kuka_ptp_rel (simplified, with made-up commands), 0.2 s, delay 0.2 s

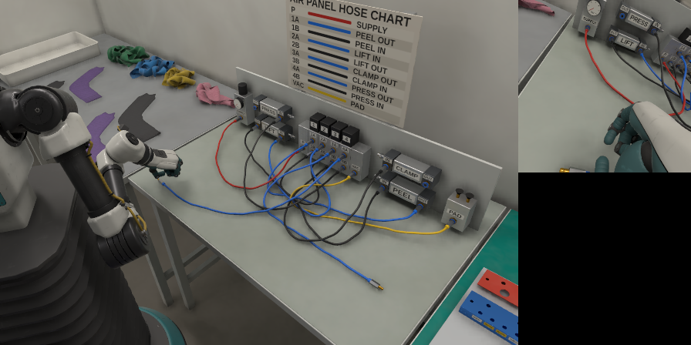R joints -29 15 133 -23 -87 86, 262 -357 38, 20 6 -98, 28 -96 0, 7, tips 17 31 107, 18 63 108, 7 44 74, -10 40 66, -22 40 59. Torso joints 359. Base. Camera -812 -502 854, 77 -11 -63, -20 -98 -7

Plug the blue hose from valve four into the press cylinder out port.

PTP_REL {A1 0.00, A2 -0.68, A3 -0.13, A4 -0.45, A5 0.32, A6 -0.37}
GRIP(7.1)
